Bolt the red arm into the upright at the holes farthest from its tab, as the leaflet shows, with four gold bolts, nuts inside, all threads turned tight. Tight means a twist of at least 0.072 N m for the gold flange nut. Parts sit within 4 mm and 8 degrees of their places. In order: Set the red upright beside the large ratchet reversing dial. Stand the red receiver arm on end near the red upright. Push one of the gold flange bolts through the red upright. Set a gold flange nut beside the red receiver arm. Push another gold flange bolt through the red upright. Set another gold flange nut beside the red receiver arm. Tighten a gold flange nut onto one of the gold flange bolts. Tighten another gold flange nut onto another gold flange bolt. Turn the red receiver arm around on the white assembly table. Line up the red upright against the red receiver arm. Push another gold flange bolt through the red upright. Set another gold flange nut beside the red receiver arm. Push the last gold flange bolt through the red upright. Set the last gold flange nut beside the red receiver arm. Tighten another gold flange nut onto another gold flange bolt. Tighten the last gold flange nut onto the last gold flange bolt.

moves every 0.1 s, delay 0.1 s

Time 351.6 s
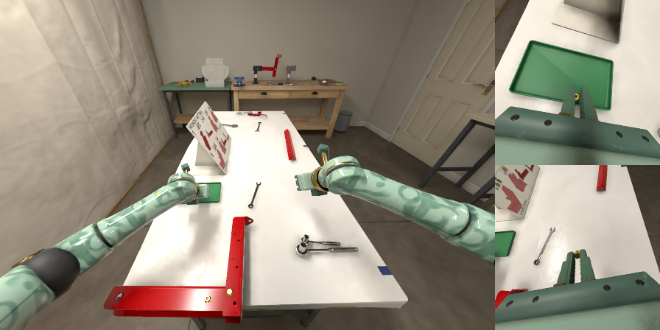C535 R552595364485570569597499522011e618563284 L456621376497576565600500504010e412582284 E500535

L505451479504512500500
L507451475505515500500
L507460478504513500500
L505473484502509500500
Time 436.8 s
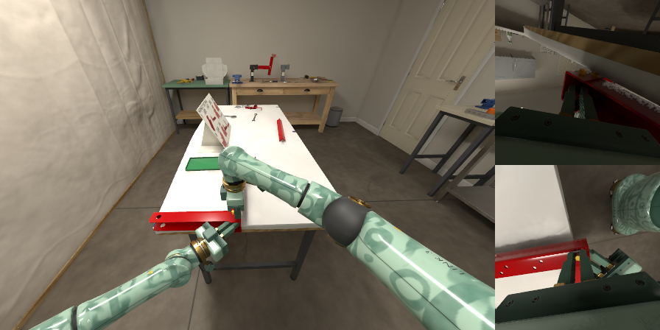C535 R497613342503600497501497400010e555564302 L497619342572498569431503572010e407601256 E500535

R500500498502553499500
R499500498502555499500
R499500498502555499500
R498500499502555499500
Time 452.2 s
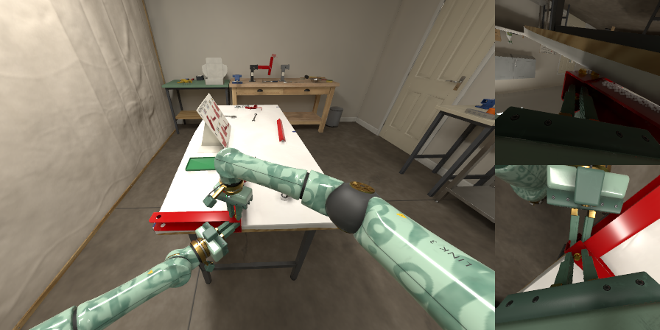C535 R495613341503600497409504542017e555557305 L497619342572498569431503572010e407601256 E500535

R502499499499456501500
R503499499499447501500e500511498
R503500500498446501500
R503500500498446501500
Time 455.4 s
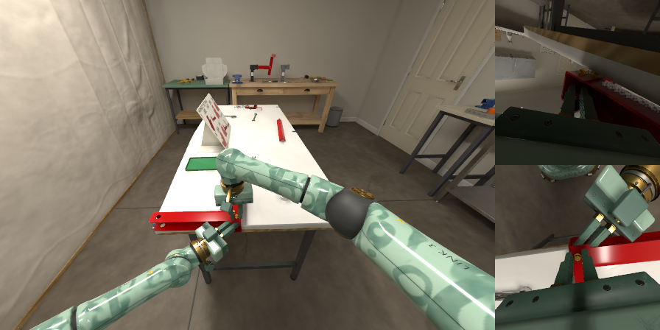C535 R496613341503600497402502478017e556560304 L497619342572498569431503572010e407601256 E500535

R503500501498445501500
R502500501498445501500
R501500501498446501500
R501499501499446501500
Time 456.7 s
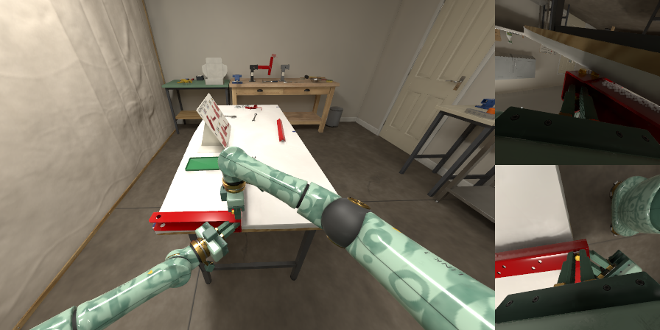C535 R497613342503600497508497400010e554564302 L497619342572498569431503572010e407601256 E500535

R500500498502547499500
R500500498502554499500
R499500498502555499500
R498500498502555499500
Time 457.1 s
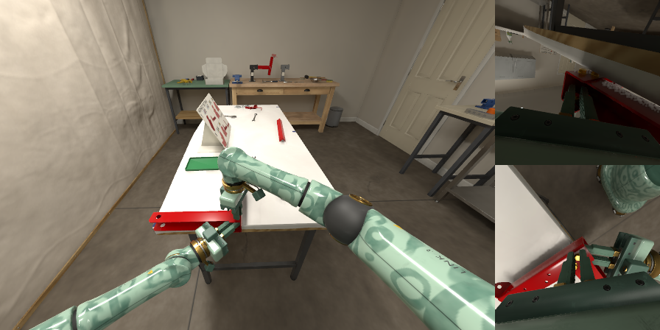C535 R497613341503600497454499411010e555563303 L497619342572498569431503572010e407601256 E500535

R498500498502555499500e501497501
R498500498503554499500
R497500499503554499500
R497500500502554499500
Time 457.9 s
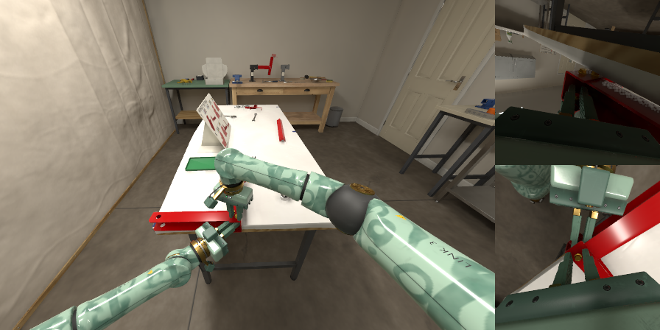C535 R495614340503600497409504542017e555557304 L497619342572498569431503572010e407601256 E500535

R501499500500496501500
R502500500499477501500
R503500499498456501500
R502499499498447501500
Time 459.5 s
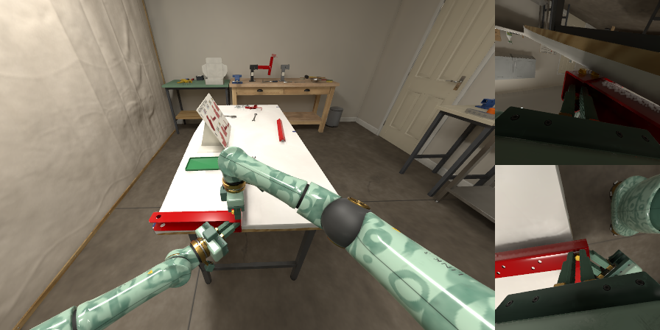C535 R497613342503600497508496400010e554564302 L497619342572498569431503572010e407601256 E500535

R500499498502544499500
R500499498502553499500
R499499498502555499500e502497501
R499499498502555499500
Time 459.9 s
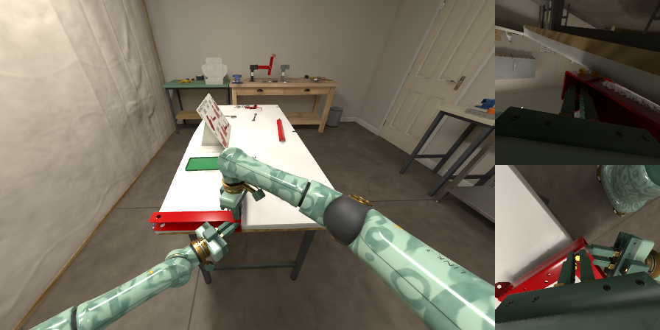C535 R497613341503600497454499411010e555563303 L497619342572498569431503572010e407601256 E500535

R498499498502554499500
R498499499502555499500
R498499499503555499500
R497499500503554499500
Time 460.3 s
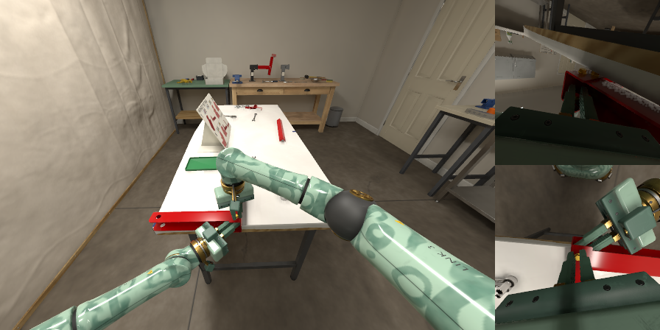C535 R496613341503600497403502475010e555560304 L497619342572498569431503572010e407601256 E500535

R498499500502550500510
R498499500502531500507
R499499500501511500500
hold
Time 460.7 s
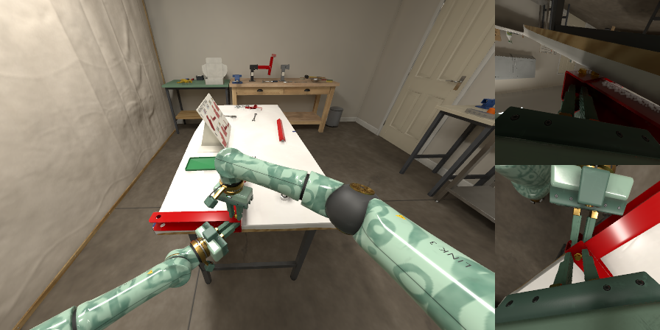C535 R495613341503600497409504542017e555557304 L497619342572498569431503572010e407601256 E500535

R501499499500496501500
R502499499499476501500
R503500499499455501500
R502500499499447501500
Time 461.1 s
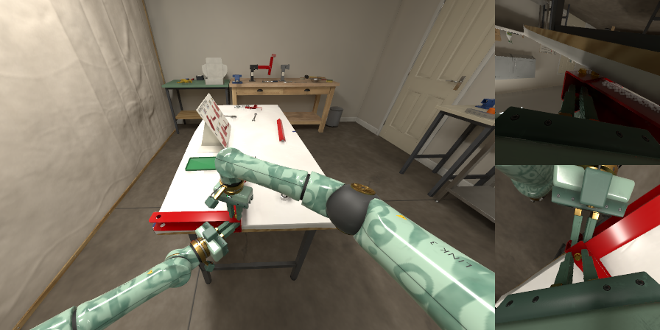C535 R495613340503600497404503529017e555558304 L497619342572498569431503572010e407601256 E500535

R503500500498446501500
R502499500498446501500
R503500501498446501500
R502500501498445501500
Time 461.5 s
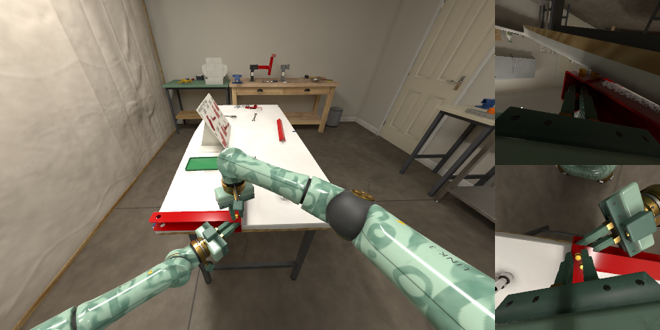C535 R496613341502600497414501449017e556561303 L497619342572498569431504572010e407601256 E500535

R501499501499445501500
R501500501499446501500
R501500502499450501483
R501499501499469500500
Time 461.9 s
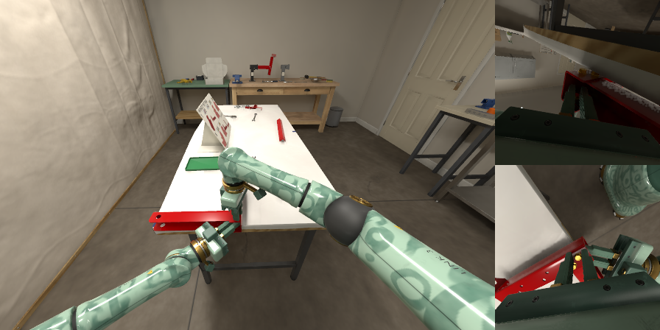C535 R497613342503600497480498402017e555564302 L497619342572498569431503572010e407601256 E500535

R500499500500489500500
hold
hold
hold
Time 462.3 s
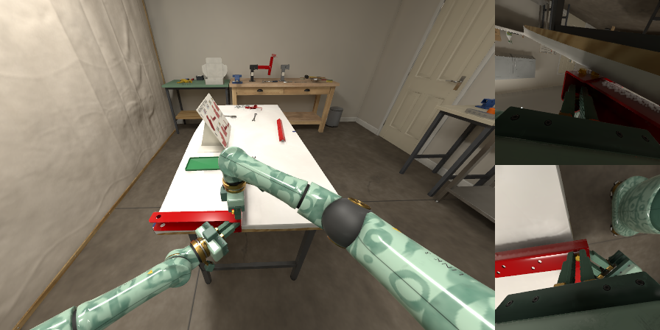C535 R497613342503600497509497400010e554565302 L497619342572498569431503572010e407601256 E500535

R500499499501524499500
R500499498502547499500e502498501
R499499498502554499500
R499499498502555499500
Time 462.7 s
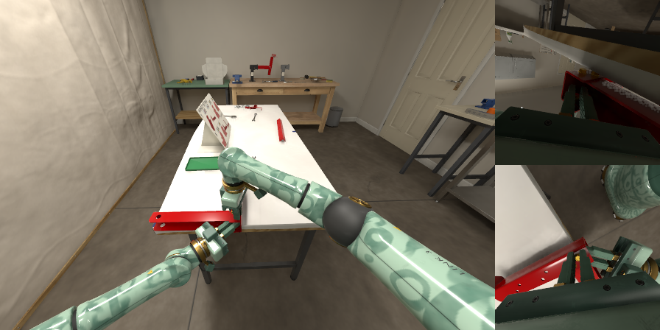C535 R497613341503600497464498407010e555564302 L497619342572498569431503572010e407601256 E500535

R498499498503556499500
R498499498503556499500
R498499499502556499500
R498499499502552500500
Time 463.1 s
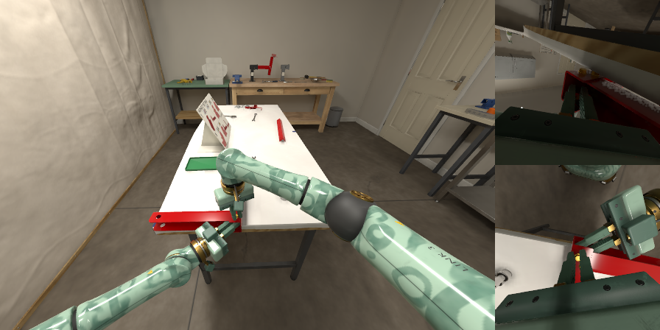C535 R496613340503600498407502464010e555561303 L497619342572498569431504572010e407601256 E500535

R500499499500500500500 L500499499
hold
hold
hold
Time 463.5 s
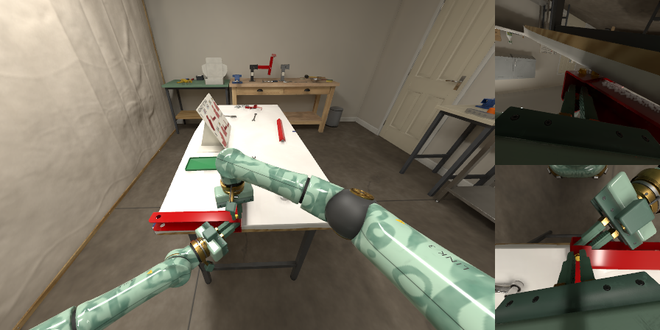C535 R496613340504600497403503474010e555560304 L497619342572499569431503572010e407601256 E500535

hold
R500499500500501500500
R500499499501510500500
R499499499501521499500
R499499499501525499500
R499499500501524500500
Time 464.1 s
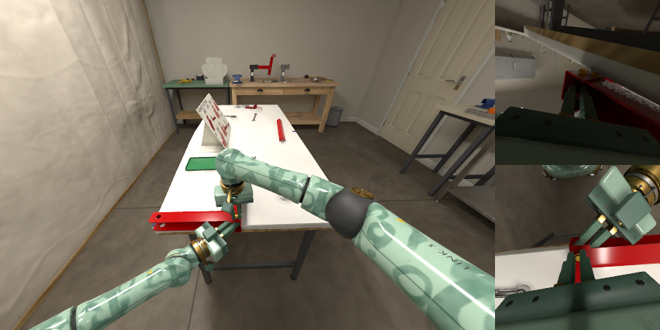C535 R496613340504600497401504489010e555559304 L497619342572499569431503572010e407601256 E500535

R499499500501515500500
hold
hold
R500499500501511500500
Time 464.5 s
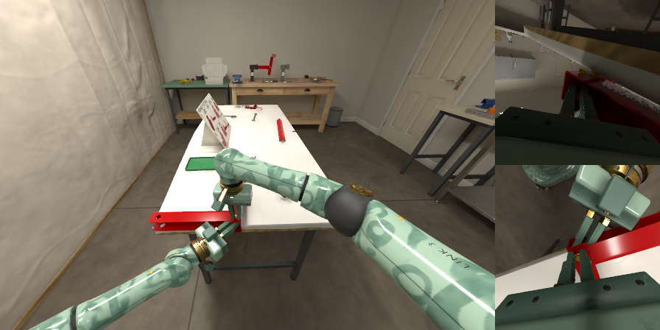C535 R495613340504600497401504512010e555558304 L497619342572499569431503572010e407601256 E500535

R499499500501522500500
R499499500501525500500
R499499500501524500500
R499499500501515500500
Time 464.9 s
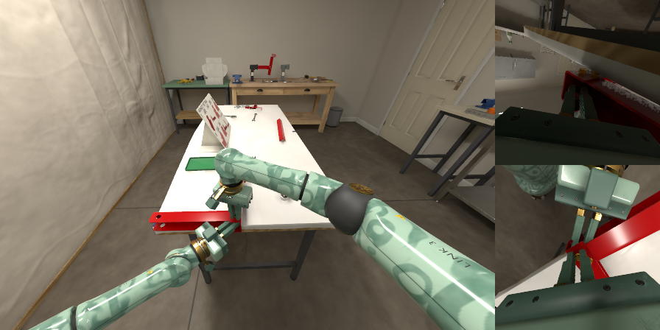C535 R495613340504600497407505536010e555557304 L497619342572499569431503572010e407601256 E500535

hold
hold
R500499500501501500510
R500499500501501500507
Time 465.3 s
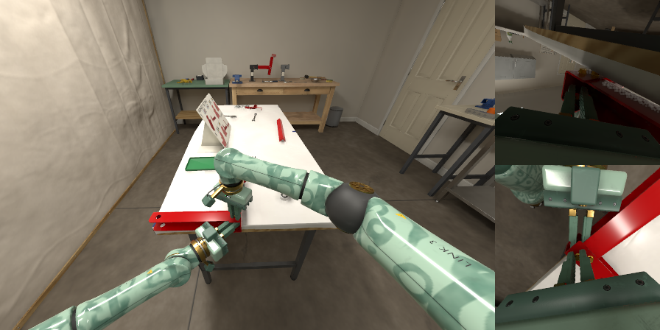C535 R495614340503600497412505548010e555557304 L497619342572499569431503572010e407601256 E500535

R500499500500500500500
hold
R500500499500496500500
R501500499499477500500
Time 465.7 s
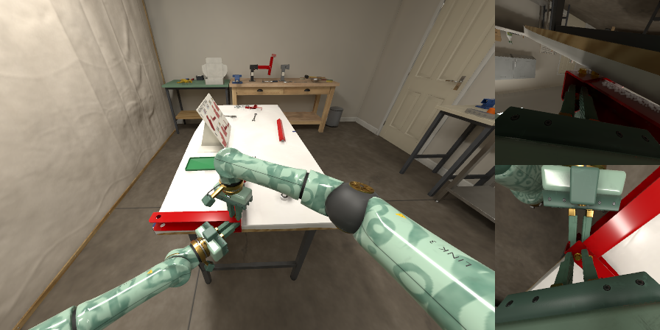C535 R495613341503600497413504548017e555557304 L497619342572499569431503572010e407601256 E500535

R502499498498456501500
R502499498498447501500
R503499499498446501500
R503500500498446501500
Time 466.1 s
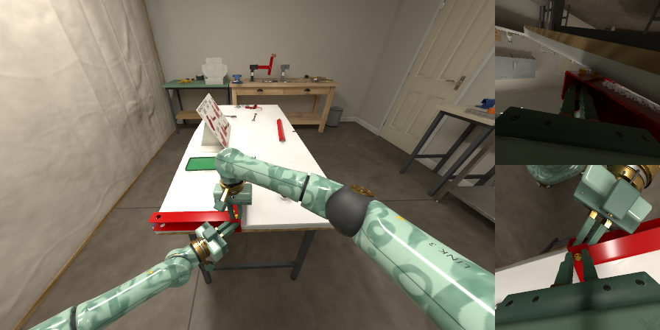C535 R496613340504600497400503494017e555559304 L497619342572499569431503572010e407601256 E500535

R503500501498446501500
R502500501498446501500
R501499501498446501500
R501499501498446501500
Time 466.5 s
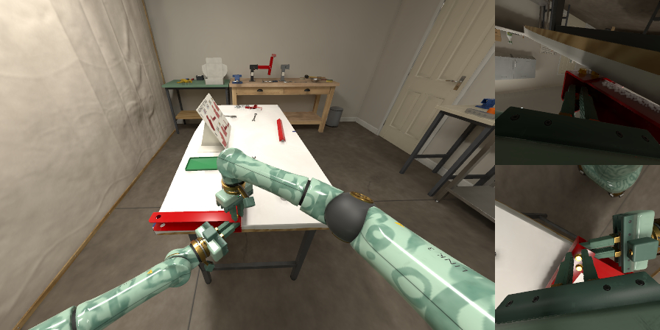C535 R497613341504600497437500422017e555562303 L497619342572499569431503572010e407601256 E500535

R501500501498449501483
R500500501499468501500
hold
hold
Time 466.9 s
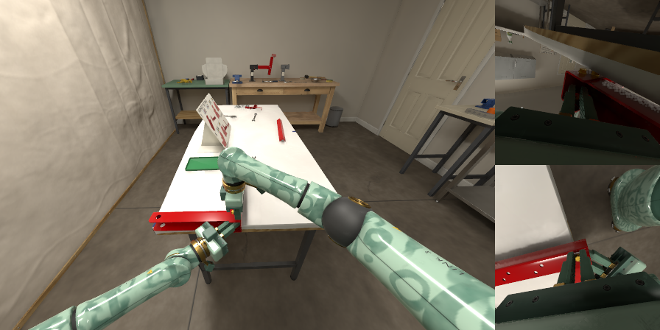C535 R497613342503600497501497400010e554564302 L497619342572499569431503572010e407601256 E500535

hold
hold
R500499499501511500500
R500499498501521499500
R500499498501526499500
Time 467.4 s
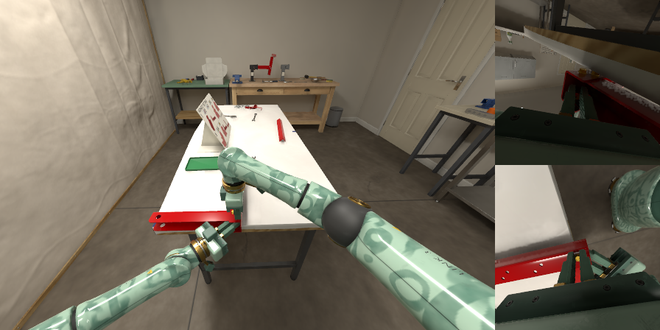C535 R497613342503600497496497400010e554564302 L497619342572499569431503572010e407601256 E500535

R499499498501524500500
R500499499501515500500
hold
hold
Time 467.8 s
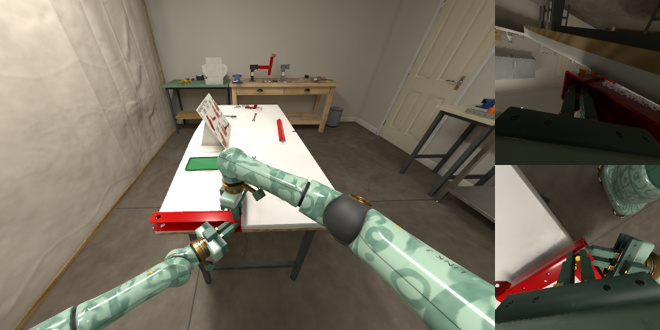C535 R497613341504600497465498406011e555563303 L497619342572499569431503572010e407601256 E500535

R500499499500501500510
R500499499500500500506
hold
hold
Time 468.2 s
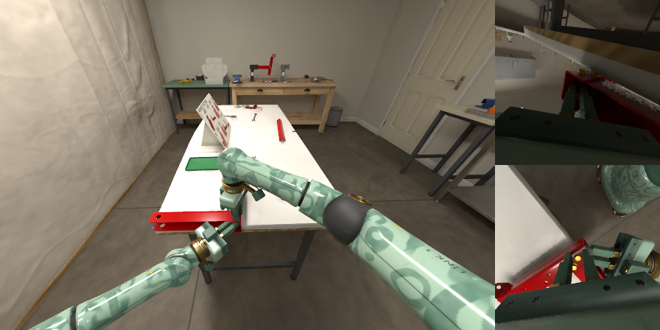C535 R497613341503600497464498407017e555563303 L497619342572499569431503572010e407601256 E500535

hold
hold
L500499500500500500510
L500499500500500500504
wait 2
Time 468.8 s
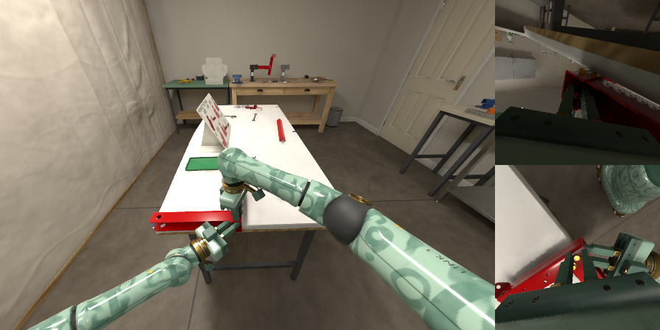C535 R497613341504600497464499407017e555563303 L497619342572499569431503572014e407601256 E500535

hold
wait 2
R500493500 L500501500
R500484500500497500500 L499502499
R502473500501489499500e502490503 L495504494
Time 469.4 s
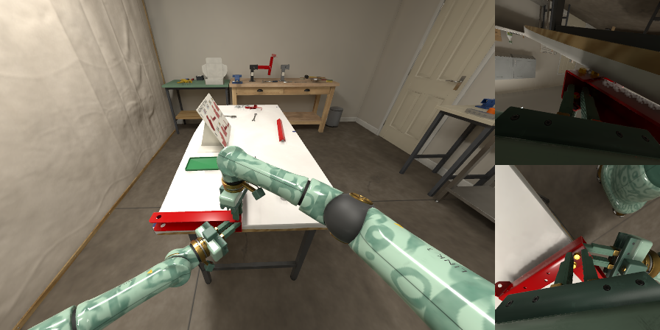C535 R497611341504600497465499406017e555562303 L497619342572498569431503572014e407601256 E500535

R506468501502480498500 L488503488
R518474501505471495500 L479501481500498500500
R530483502508465492500 L474500477500496500500
R539491502510462489500 L475500483501490500500
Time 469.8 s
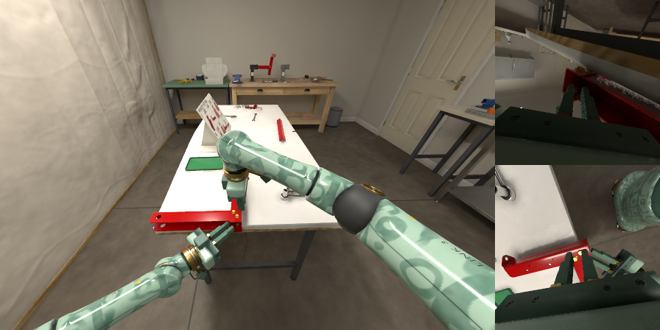C535 R503600342508599506500506400017e559558305 L491620336571499571429504571014e402600251 E500535

R543497502511461488500 L476500491503483502500
R544498502511461487500 L480499496508482510500
R544498502512462487500e546515488 L485497499513484520500
R542498503512462488500 L491496500519490530500
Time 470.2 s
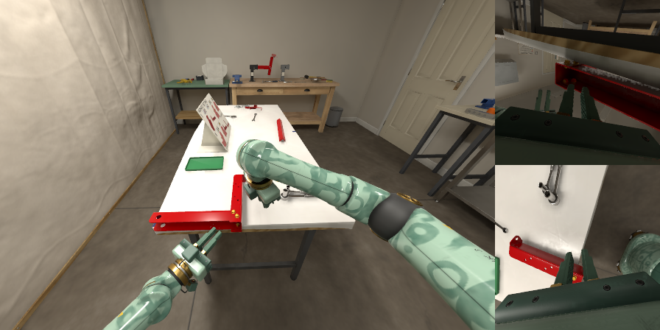C535 R521597344514594531557517420017e576562304 L481619332554499584416489554014e410609229 E500535

R542498503512461488500 L496494500523496538500
R541498502512462488500 L498493500524499541500
R540497501512463488500 L499492499524499541500
R539497501512463488500 L499492499524499541500
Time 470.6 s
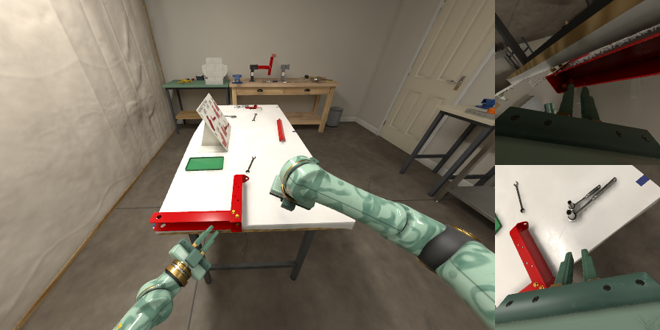C535 R539597345504584554594515470017e598572293 L479617332550499587438429534014e418612221 E500535

R535497501512465489500 L499492499523500541500
R527497500509472491500 L498492499523500541500
R518497500506481494500 L498493499524500541500
R508499500503491497500 L498493499524500540500
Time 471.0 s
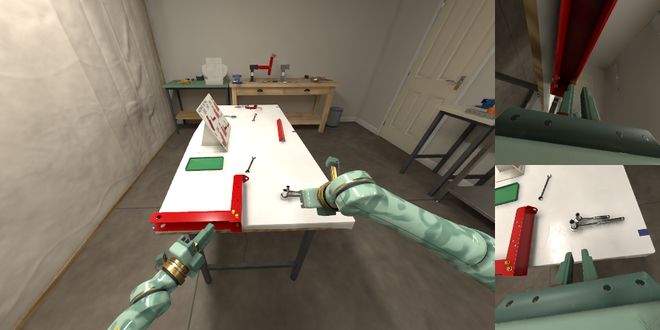C535 R553595345488575565599501517017e619573278 L478614332550500587496400502014e416612221 E500535

L498492500524500541500
L498493500523500541500
L498493499523500541500
L499493499524499541500
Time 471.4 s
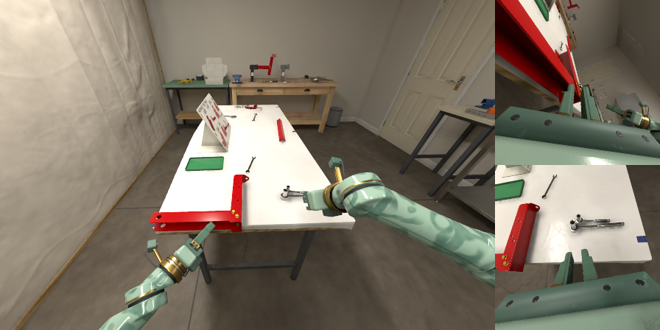C535 R554595345486574566598499522017e622572275 L477611332550501587556423469014e413610222 E500535

L498492499523500540500e493497504
L496491501518500538500e484493510
L493490505511499534500
L486488511497496526500
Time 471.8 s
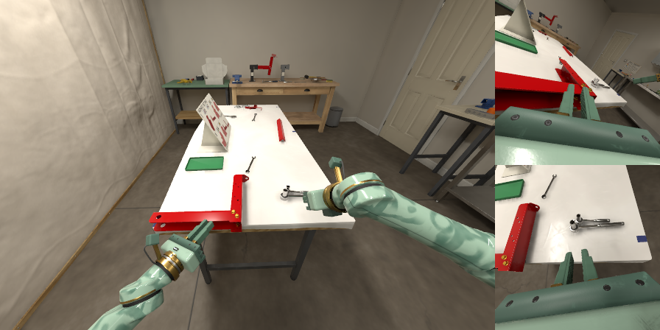C535 R554595345486574566598500521017e622571275 L476607332548504588586480454014e408608225 E500535

L479487515483493518500
L476487517475491514500e473466554
L475486516471490513500e488472554
L475485514470490512500
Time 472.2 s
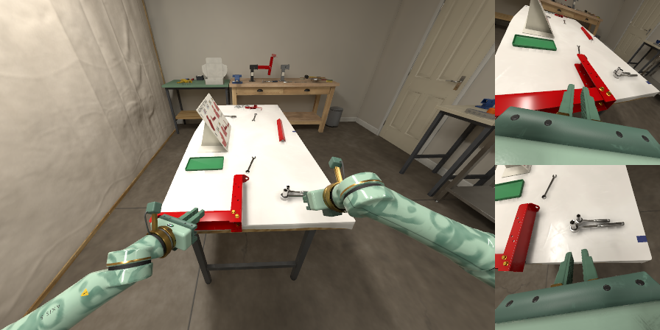C535 R554595345486574566598499521017e622572275 L466601339533539586594494466014e394596244 E500535

L476486512472491511500
L481488509478493509500
L488491506485495506500
L494495503492497503500
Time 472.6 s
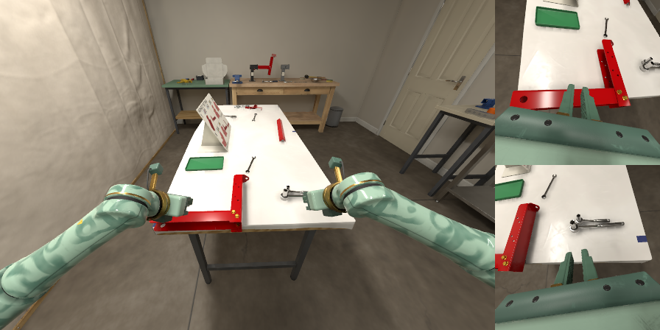C535 R554595345486574566598499521017e622572275 L457596343516571569598499479014e394585264 E500535

hold
hold
hold
hold
R501499499500500500540 L501500500500500500540
